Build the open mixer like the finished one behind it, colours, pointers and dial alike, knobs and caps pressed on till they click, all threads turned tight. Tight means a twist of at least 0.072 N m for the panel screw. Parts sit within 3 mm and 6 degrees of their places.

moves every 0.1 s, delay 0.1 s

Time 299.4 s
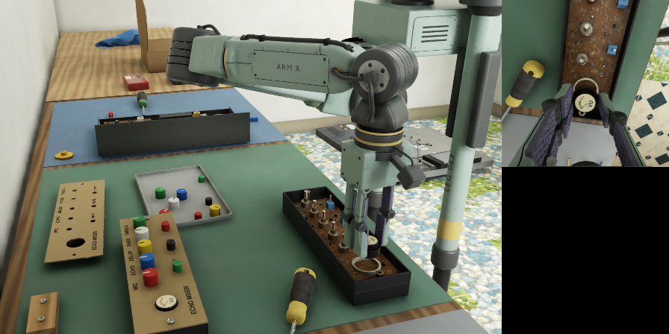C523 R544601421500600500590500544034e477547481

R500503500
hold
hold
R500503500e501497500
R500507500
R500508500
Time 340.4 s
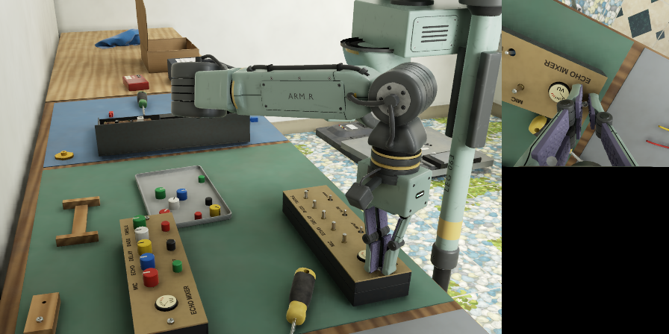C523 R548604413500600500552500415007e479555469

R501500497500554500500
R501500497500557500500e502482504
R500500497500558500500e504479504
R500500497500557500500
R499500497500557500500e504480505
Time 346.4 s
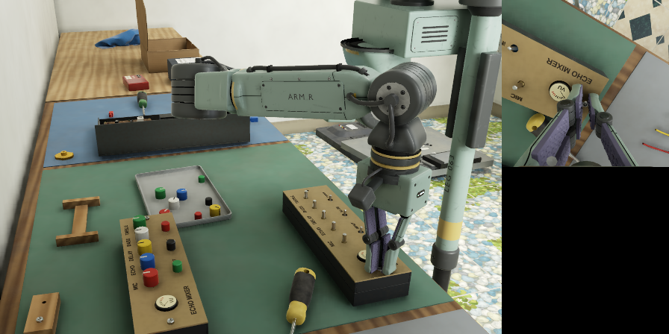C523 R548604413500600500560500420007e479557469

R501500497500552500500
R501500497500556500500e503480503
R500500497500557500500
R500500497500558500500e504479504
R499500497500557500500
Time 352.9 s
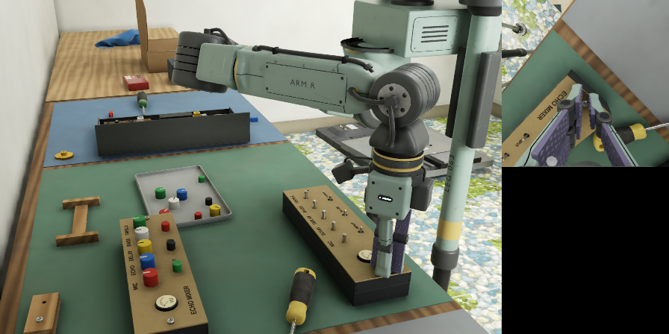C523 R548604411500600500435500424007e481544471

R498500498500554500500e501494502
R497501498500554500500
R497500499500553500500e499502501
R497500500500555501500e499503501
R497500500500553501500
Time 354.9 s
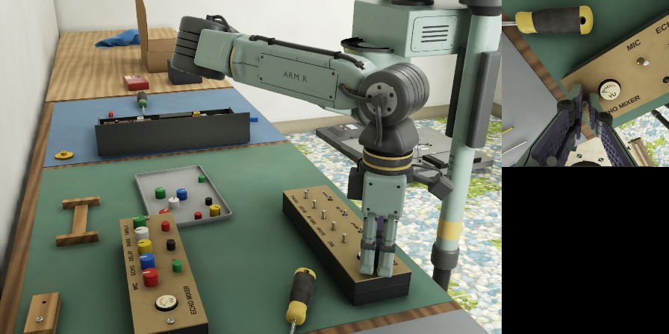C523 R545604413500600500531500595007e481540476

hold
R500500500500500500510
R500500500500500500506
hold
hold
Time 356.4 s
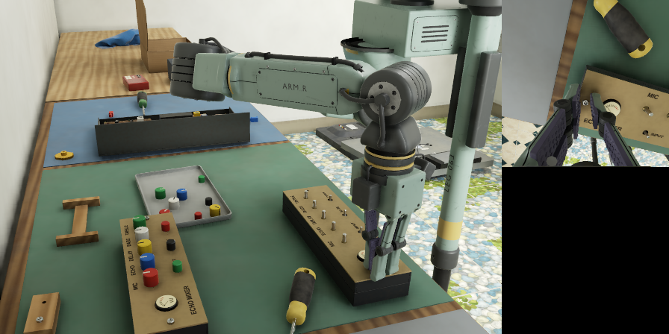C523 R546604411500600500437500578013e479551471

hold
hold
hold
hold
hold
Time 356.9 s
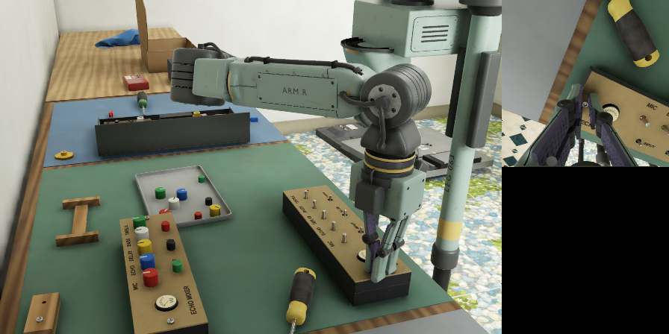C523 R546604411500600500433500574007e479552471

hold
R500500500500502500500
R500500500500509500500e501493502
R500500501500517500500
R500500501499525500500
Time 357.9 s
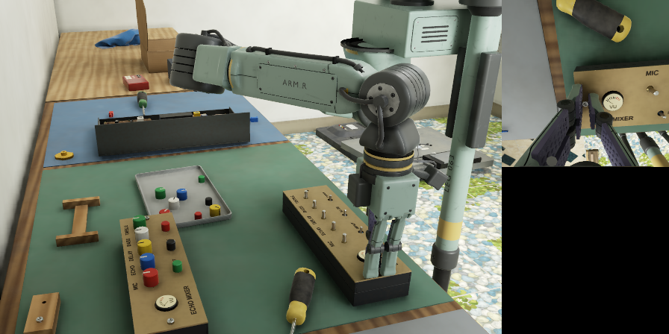C523 R545604412500600500482500598007e479546473

R500500500500501500500
hold
R500500500500502500500
R500500500500514500500e501492503
R500500501500524500500
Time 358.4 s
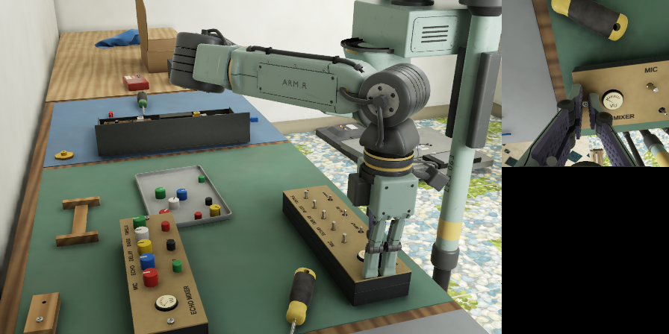C523 R545604412500600500491500600007e480545474

R500500501500519500500
hold
hold
R500500500500500500510
R500500500500500500505
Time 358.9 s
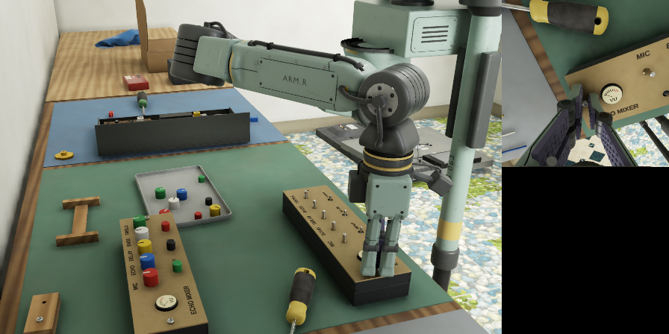C523 R545604412500600500507500600008e480543475

hold
hold
R500498500
R500488500
R497478499
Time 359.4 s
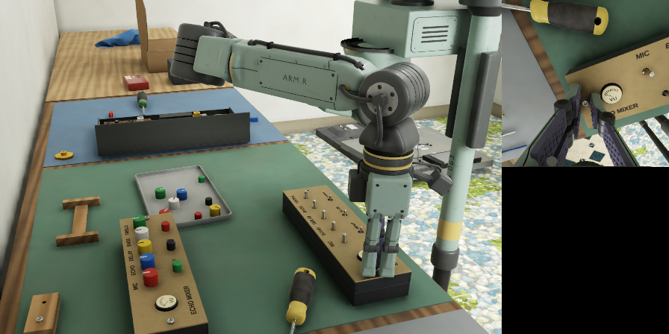C523 R545602412500600500507500600012e480543475

R484477498500497500500
R469482496500494500500
R455490493500492500500e491505521
R448497492500490501500
R446500492500489501500
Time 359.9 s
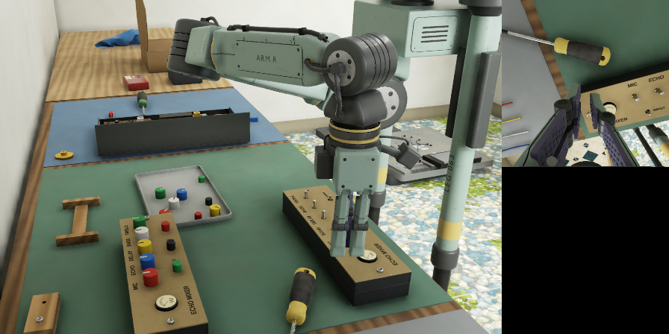C523 R528594409500600500496500600012e477544483

R445501492500489500500
R446501492500490500503e494510514
R444501492500490501500e495508513
R447500492500490501500e497506507
R447500492500490501500e498505504
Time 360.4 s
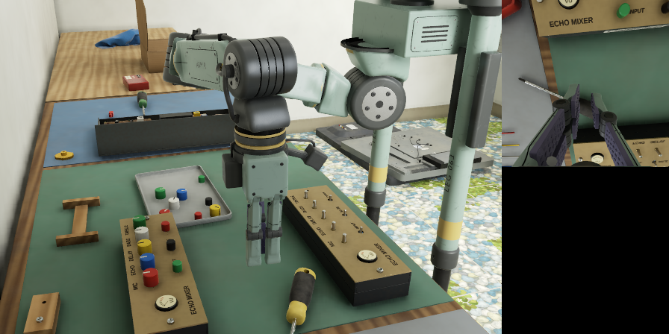C523 R499594405501600500477500597015e473550490

R445500492500489501500e498507503
R445500492499489501500e499505498
R445500491499489501500e500504496
R446500491500490501500e501503492
R446500491500490501500e502503487
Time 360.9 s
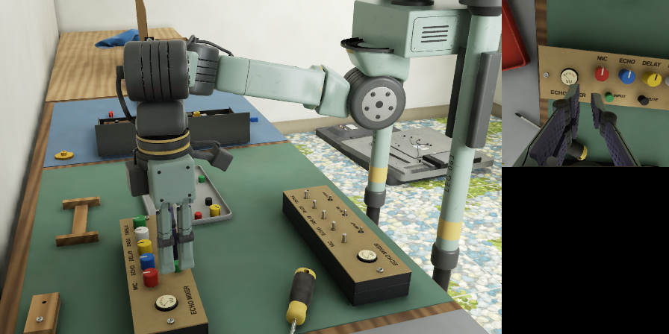C523 R469594401501600500458500591015e473553489

R447501491500489501500e504500485
R447503491499489501500e504501480
R445505491499490501500e506503476
R448512492500490501500e508505472
R455519492500491502500e509507473
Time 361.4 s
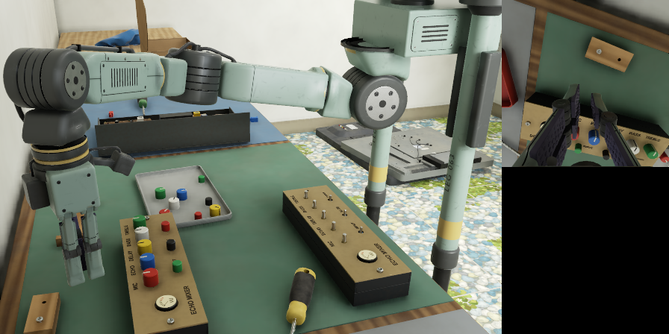C523 R440597397502600501442501581015e476554477

R470521494499494502500
R485520496
R495512497
R499504498
R500500499500499501500
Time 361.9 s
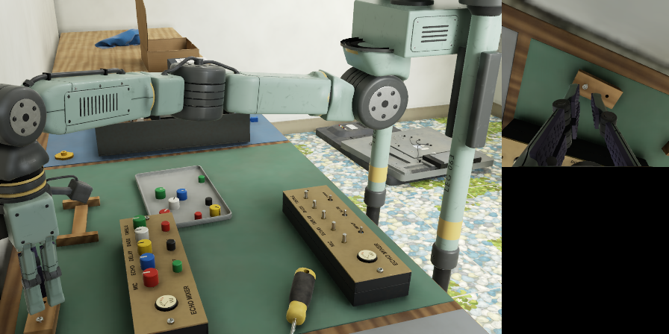C523 R431605396500600500437500578015e477558472

hold
hold
R500508499
R499516499
R499518499
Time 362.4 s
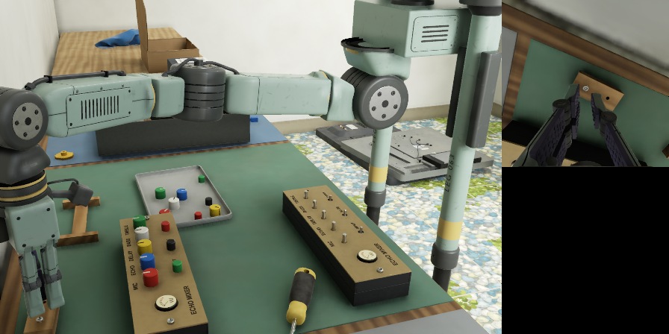C523 R431608395500600500437500577015e477560472

R499512500
R500506500
hold
hold
R500501500500500500485
hold
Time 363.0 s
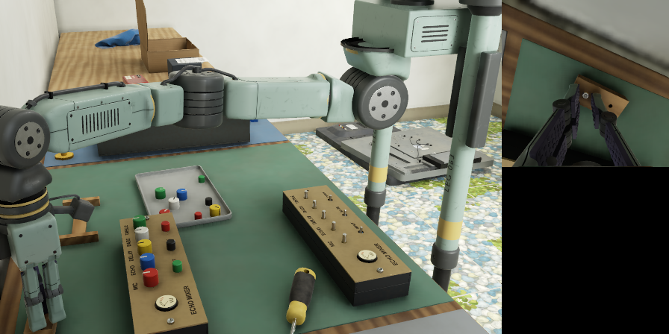C523 R431611395500600500437500577015e477562472

hold
hold
R500500500
hold
hold
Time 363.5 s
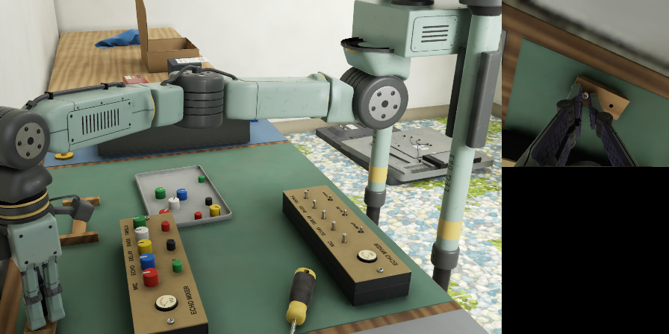C523 R431611395500600500437500577008e477562472

hold
hold
hold
R501489501500499500500
R503477503500495500500
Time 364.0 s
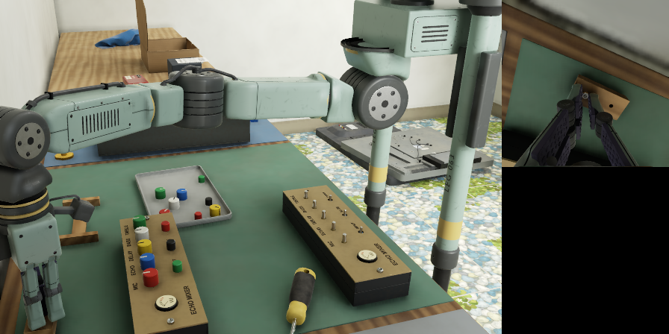C523 R431610395500600500436500577007e477561472

R513471511500481500500e495485518
R524473520500466500500e490485535
R531477526500456499500e489490541
R534481528500451499500e491493541
R536487528501449499500e493497538
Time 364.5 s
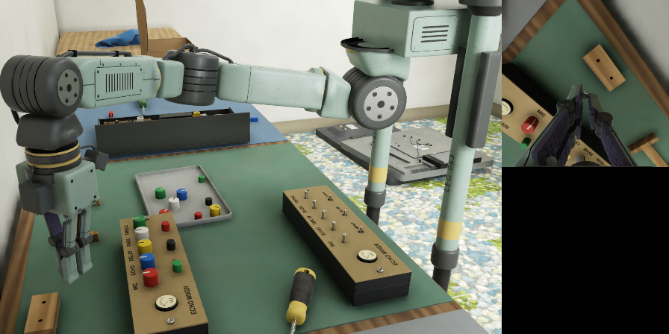C523 R444597405499600499403499526007e473555490

R535492528501449499500e496492536
R535496528501450499500e498492535
R535499529501450499500e499497534
R536500529501448499500e501493533
R536500529501448499500e503491533
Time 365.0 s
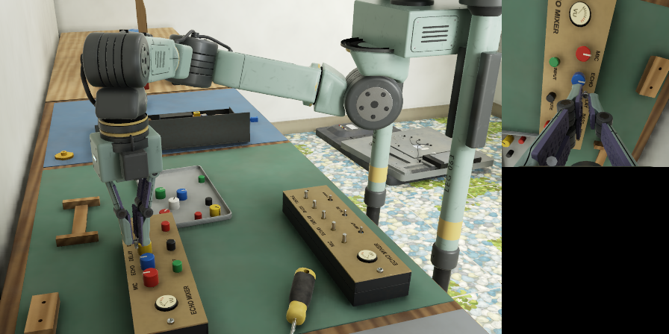C523 R462594421499600500422499437007e472551509

R536500528501449499500e502500529
R534500527500450499500e504496528
R535501528501449499500e505495528
R535501529501450499500e504502525
R535502528501450499500e505500525
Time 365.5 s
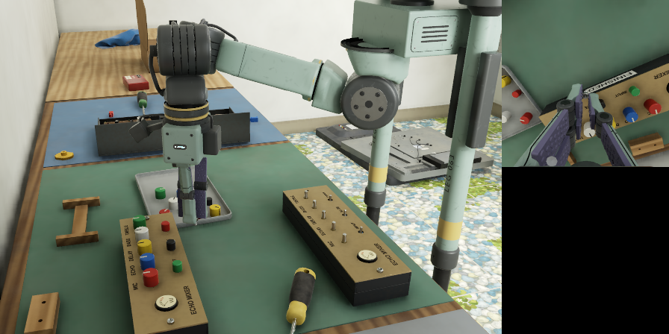C523 R481595436499600500504500400007e474550524

R534501528501450499500e505501524
R535500528501449499500e505503522
R535501528500449499500e507501523
R534502527500451499500e506504520
R530501524501457499500e502511514
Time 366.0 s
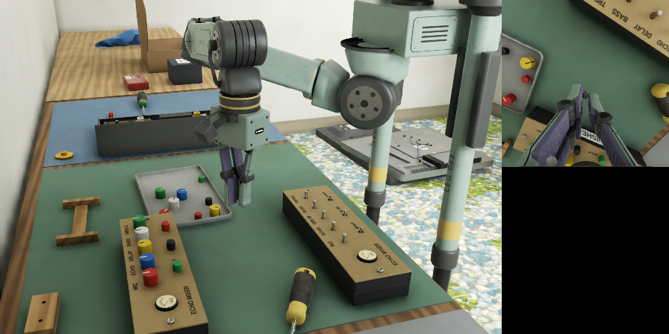C523 R499595451499600499582500443007e477550537

R524501520501465499500e505501513
R517501514501475499500e506493511
R509500507500487500500e504495506
hold
R500500500500500499500
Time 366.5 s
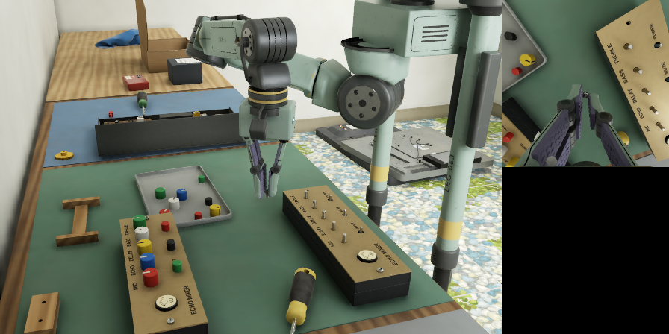C523 R507595457499600500598501479007e479550541

hold
B499500500
B492496500
B479489500
B465482500
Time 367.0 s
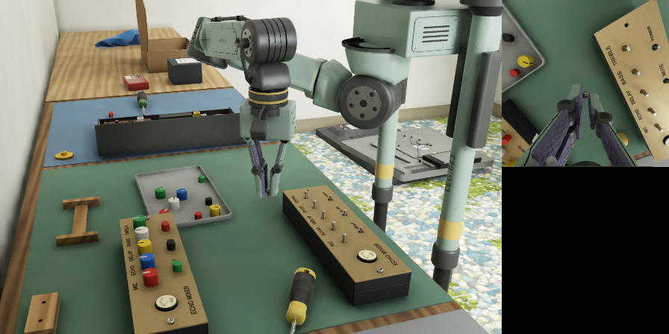C523 R510596460501600500598499478007e482550544

B457478500
R500500500 B455477500
B460479500
B472486500
B488494500
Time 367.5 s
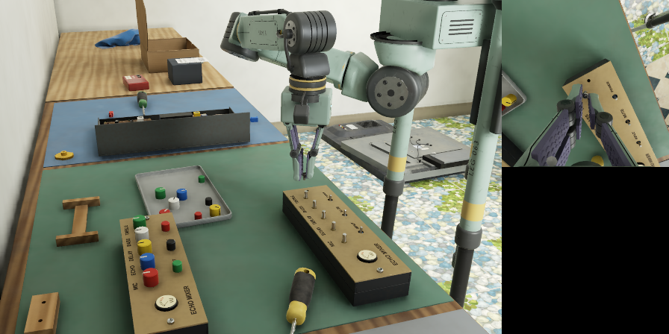C523 R527595477500600499598500478007e499550561

hold
hold
hold
hold
hold
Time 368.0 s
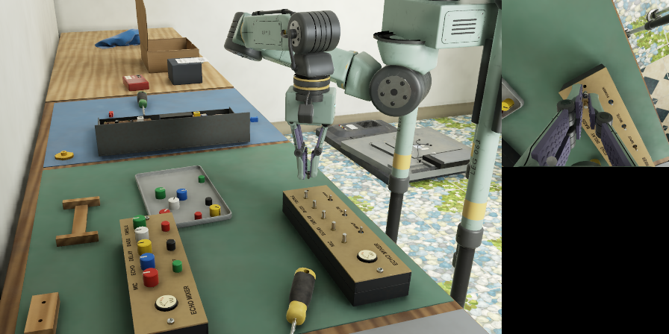C523 R527595477500600500598500478007e499550561

R499503500
R499506499
R500508499
R500507500
R500507500
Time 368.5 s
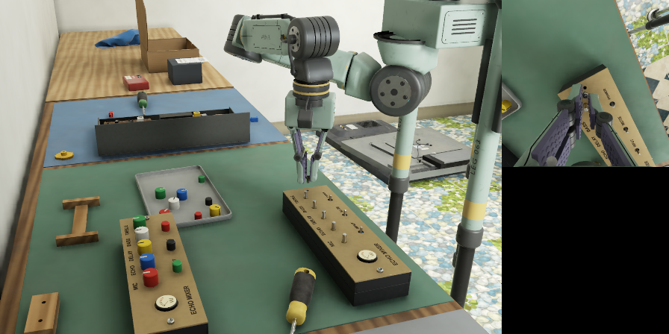C523 R527598477500600500598500478007e498552561

R500508500
R500508500
R500507500
R500507500
R500507500
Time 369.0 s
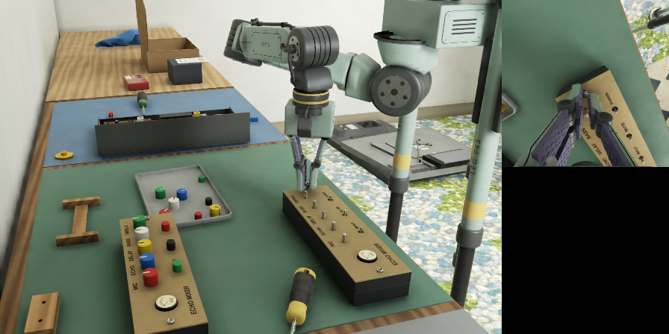C523 R527602477500600500598500478007e498554561

R500505500
hold
hold
R499501501500514500500e504490504
R499501501500530500500
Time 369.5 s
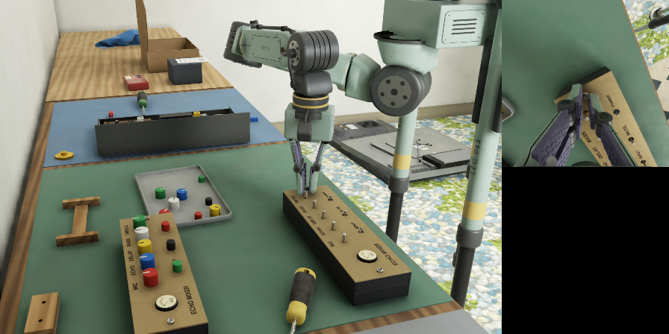C523 R527603477500600500596500471007e498553562

R498501502500545500500e508480507
R498501502500554500500e510476508
R498501503500558500500e512474508
R498501504500559500500
R499501504501559500500e506489505
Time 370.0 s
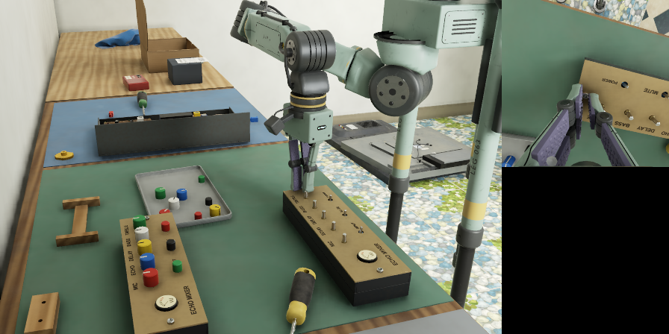C523 R525603478500600499531499405007e503542566

R500501504501558500500e504494504
R501501504501559499500e502499504
R501501504501560500500e500502503
R502501504501559500500e502498503
R503501504501559500500e501499502
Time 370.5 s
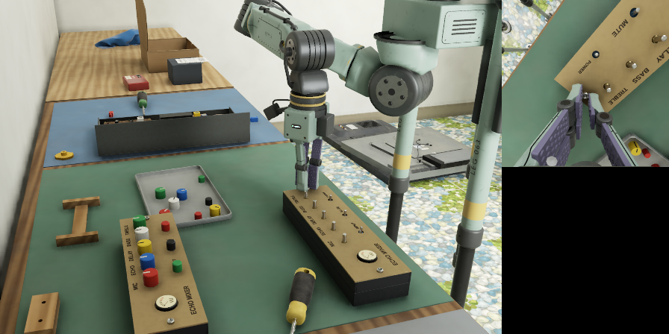C523 R526604479500600499431500428007e505540567

R503501503501558500500e501497501
R504501502501558499500e500499501
R504501502500559499500e499505499
R504501501500558499500e500501499
R504501500501559499500e498501497
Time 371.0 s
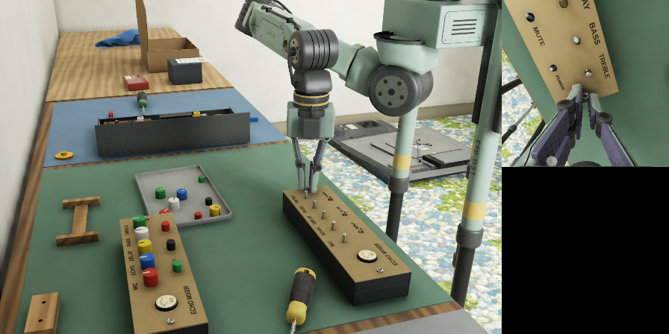C523 R527604480500600499404500528007e505540568

R504501499501558499500e499497497
R503501499500558499500e499499497
R503501498500558499500e496505496
R502501498501558499500e498500496
R502501498500560499500e499501496
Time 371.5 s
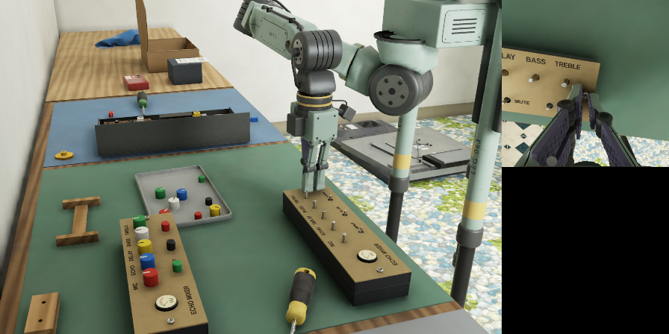C523 R529604478500600500478500598007e504540566

R501501497500559500500e495506496
R500500497500558499500e498500496
R500500498500549499500
R500500499500538500500
R500500500500521500500
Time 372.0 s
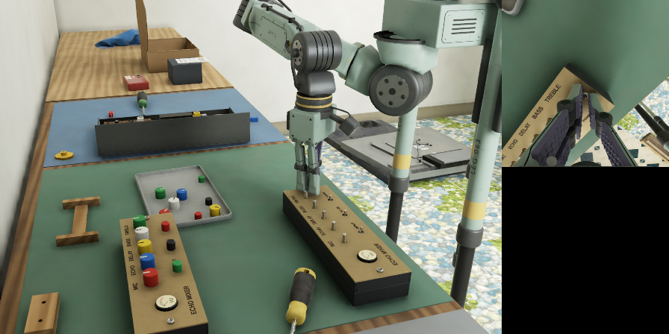C523 R528604477500600500566500575007e505536565

hold
hold
R501500500500499500510
R501500500500499500505
hold
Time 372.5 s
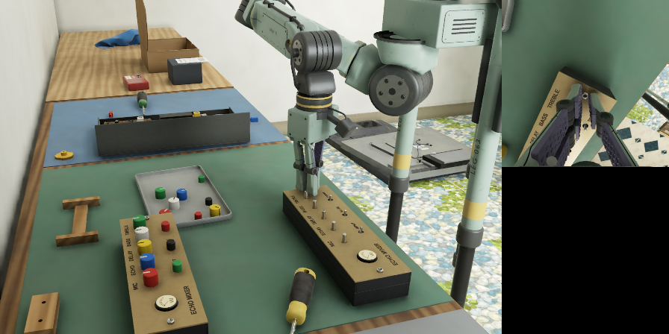C523 R528604477500600500571500570014e505536565

hold
R500500500500498500500
R500500501500486500500
R501500501501471500500
R501499502501456500500
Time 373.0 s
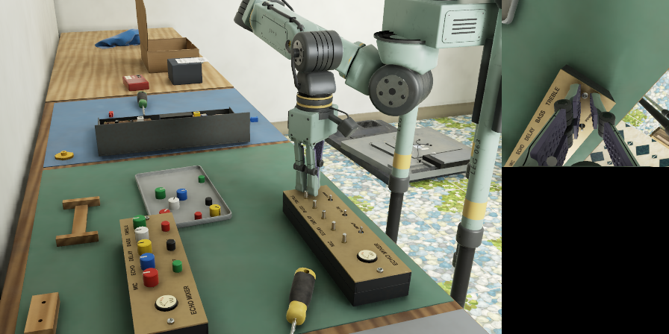C523 R529604477500600500554500584012e504539564

R500499502500448500500
R500499503500443500500e490529501
R500500504500441500500
R499500503500442500500
R498500503500441500500e494525497
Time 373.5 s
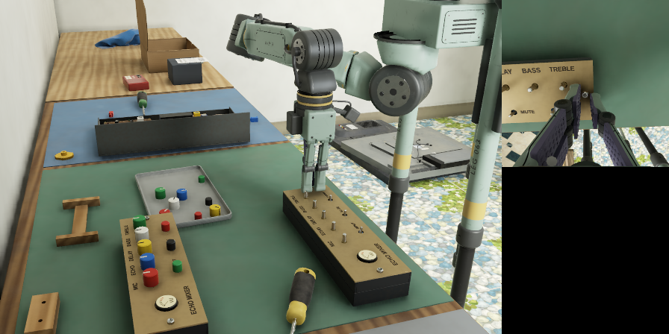C523 R528603479500600500455501590012e499555564

R498500502500443500500e499507501
R498501502500442501500e502498502
R497500501500442501500e502496502
R497500500500442500500e502495503
R497500500500442500500e501499500
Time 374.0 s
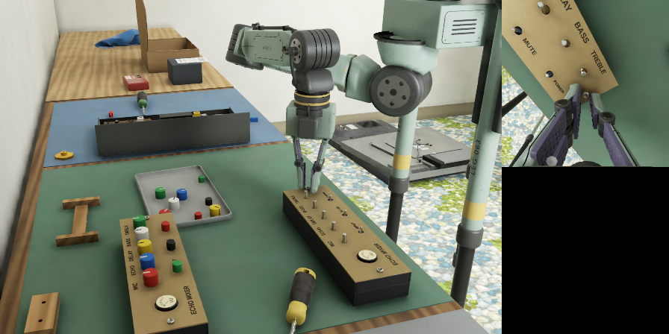C523 R527603480500600500400500504012e499556565

R497500500500442500500e500501500
R497500499500443500500e499503498
R497500498500442500500e499500499
R498500497500441500500e498502496
R499500497500443501500e499497497
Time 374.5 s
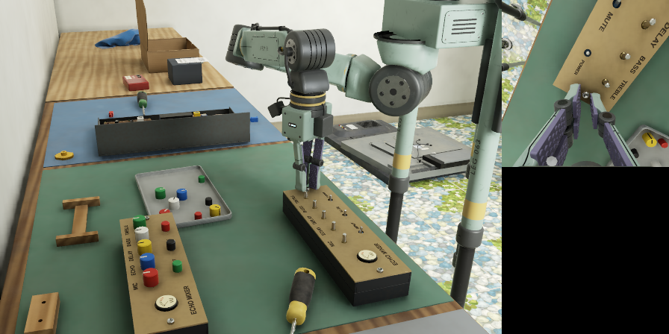C523 R526603479501600500449500414012e498557564

R500500497500442501500e498500497
R500500497500442500500e499498497
R500500497500442499500e499499497
R501500497500442500500e499498497
R502500497500442500500e498500496
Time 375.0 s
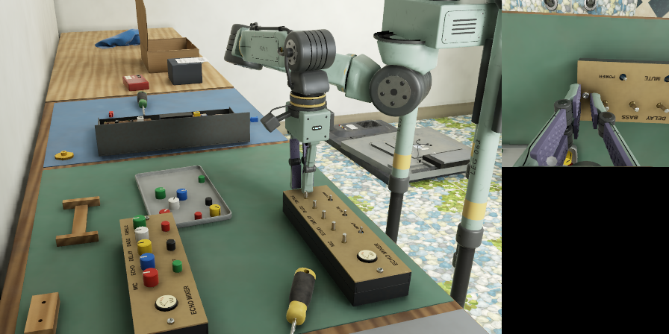C523 R526603477500600500551500414012e498556562

R502501498500443500500e497507495
R502501499500452500500e499500500
R502502499500463500487e500497500
R501501499500479500500
hold
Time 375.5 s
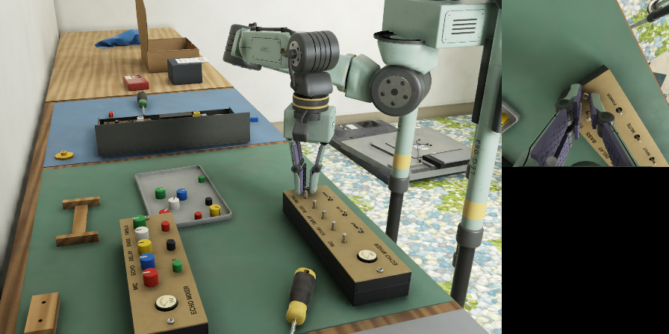C523 R527604477500600500597500474009e497557561

hold
hold
hold
R500500500500503500500
R500500500500514500500
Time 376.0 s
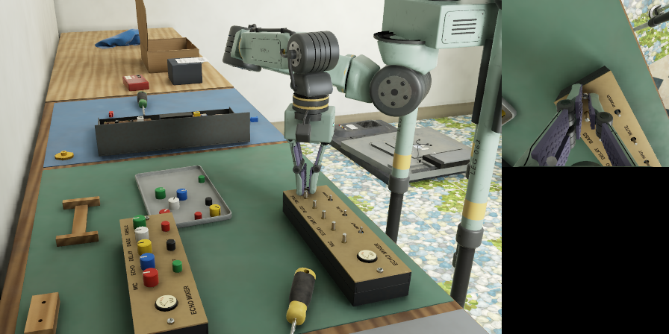C523 R527604477500600500596500474007e497557561

R499500501500529500500e504488506
R498500501500543500500
R498500502500554500500e509477509
R498500503500558500500e512472510
R499500503500558500500
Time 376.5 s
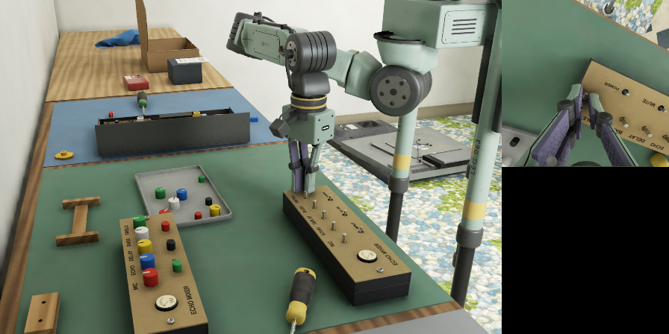C523 R526604477500600500548500412007e501547564

R499500503500558500500e513473507
R500500503500559500500e508485505
R501500503501559500500e504493503
R501500503501558500500e500501502
R502500503500558500500e501502502
